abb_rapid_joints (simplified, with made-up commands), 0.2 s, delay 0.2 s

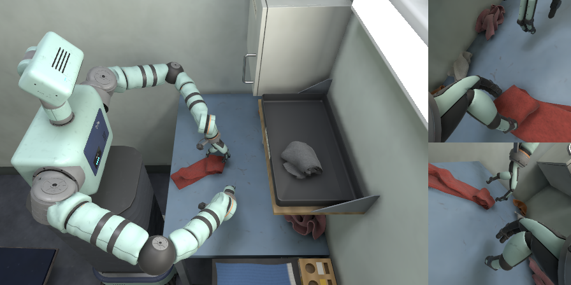R joints 77 44 -93 83 118 -28 -28, 518 -56 62, 3 8 -100, 31 95 9, 40, tips 12 13 104, 17 66 105, 4 66 105. L joints 64 50 -72 102 81 -84 86, 469 145 70, -33 4 -94, -94 12 33, 60, tips 13 -3 104, 17 -75 106, 3 -75 105. Torso joints 285. Base. Camera 488 -590 1072, -2 63 -77, 100 0 -2
T_ROB_R: MoveAbsJ [77.2,44.1,-93.1,83.1,117.9,-27.8,-28.4], v10, fine, tool0;
T_ROB_R: g_MoveTo 39.9;
T_ROB_R: Set_thumb [12.4,13.4,104.1];
T_ROB_R: Set_index [17.4,66.0,104.8];
T_ROB_R: Set_middle [3.6,65.7,105.4];
T_ROB_L: MoveAbsJ [64.0,50.1,-71.8,102.3,81.0,-84.4,86.3], v10, fine, tool0;
T_ROB_L: g_MoveTo 59.5;
T_ROB_L: Set_thumb [12.6,-3.3,104.4];
T_ROB_L: Set_index [17.5,-75.4,105.7];
T_ROB_L: Set_middle [3.3,-75.4,105.4];
Set_torso [285.0];
Set_base [0.0,0.0,0.0];

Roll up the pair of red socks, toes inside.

T_ROB_R: MoveAbsJ [77.2,44.1,-93.2,83.2,117.9,-27.7,-28.4], v10, fine, tool0;
T_ROB_R: g_MoveTo 40.2;
T_ROB_R: Set_thumb [12.3,13.5,104.1];
T_ROB_L: MoveAbsJ [67.6,44.6,-72.0,88.4,93.0,-87.2,76.3], v300, fine, tool0;
T_ROB_L: g_MoveTo 59.3;
T_ROB_L: Set_thumb [12.7,-3.0,104.4];
T_ROB_L: Set_index [17.2,-75.9,105.1];
T_ROB_L: Set_middle [4.0,-76.2,105.3];
